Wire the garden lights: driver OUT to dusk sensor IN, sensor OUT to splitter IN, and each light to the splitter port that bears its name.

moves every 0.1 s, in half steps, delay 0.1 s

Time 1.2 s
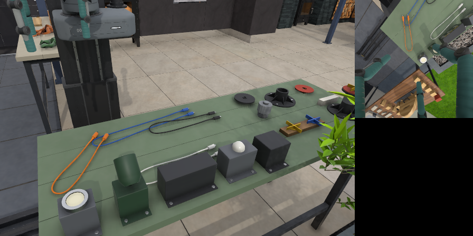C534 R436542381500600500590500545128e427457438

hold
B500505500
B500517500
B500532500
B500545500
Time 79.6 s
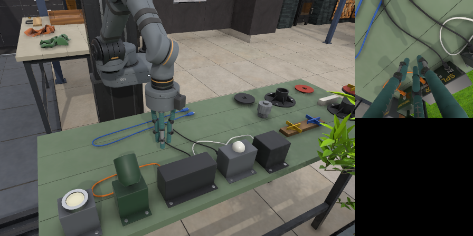C534 R496628411501600498585500553027e463519445

R552500620504416501500
R555500618504416501500
R557502617502416501500
R555502616502416501500
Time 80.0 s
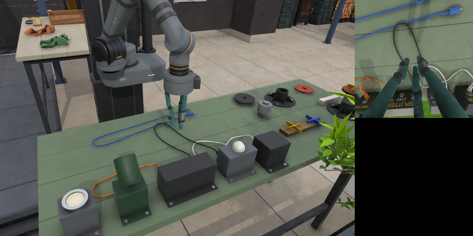C534 R507629437501600499537500593027e468515458

R555500618502418501500
R557502619502424501500
R553510611502438501500
R544518598502450501500
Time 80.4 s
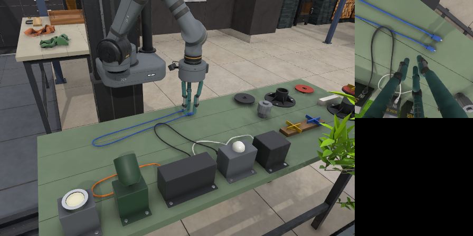C534 R519629463501600499478501598027e476514470

R528522567502468501500
R516522536502484501500
R507514512
R501504502501500498500
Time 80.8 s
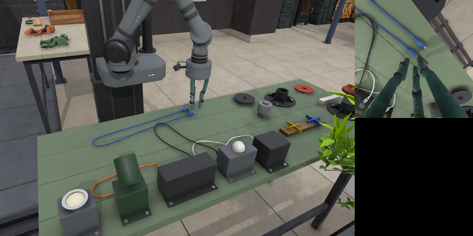C534 R525634475500600500458500591027e485516477

R498500499501500498500
hold
hold
hold
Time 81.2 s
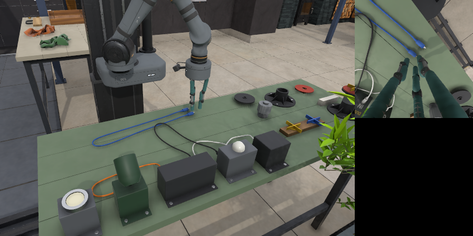C534 R524634475500600500457500590027e485516477

hold
R492504498500500500507
R481510494
R469520491
R466528488500498500500
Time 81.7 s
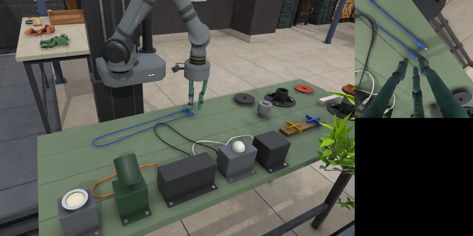C534 R523635475500600500457500590034e484516477

R478532491
R492528498
R500522500
R502514499
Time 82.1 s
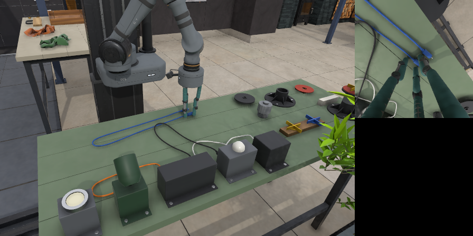C534 R518641473500600500457500590034e485518475

R501506498
hold
hold
R500502500500500500490
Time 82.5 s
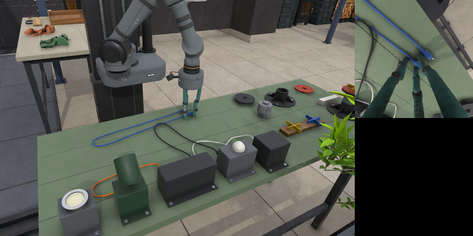C534 R518643473500600500457500590034e486519475

R500502500500500500490
R502502501500500500467
hold
hold
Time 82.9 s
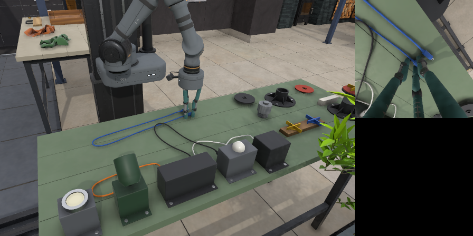C534 R518643473500600500457500590022e486519475

hold
hold
hold
hold
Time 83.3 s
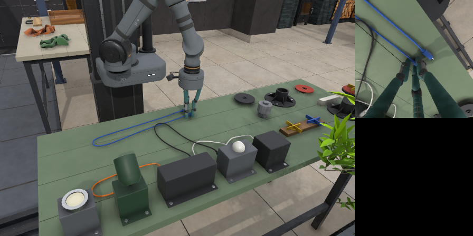C534 R518643473500600500457500590018e487519475

hold
R496488501
R490470505500502500500
R482444511500510500500
